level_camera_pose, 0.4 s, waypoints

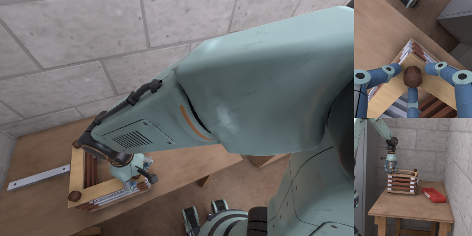R -138 494 143, -1 100 0, -87 -1 -49, 42, tips 0 -29 146, 25 15 147, -25 14 147. Base. Head -13 53. Camera 681, 0 80 61, 100 0 0
R465624286499600500413499451042t500500500i500500500m500500500 B500500500 E500500

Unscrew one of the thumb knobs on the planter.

R465624286500600501406499534042i500500499
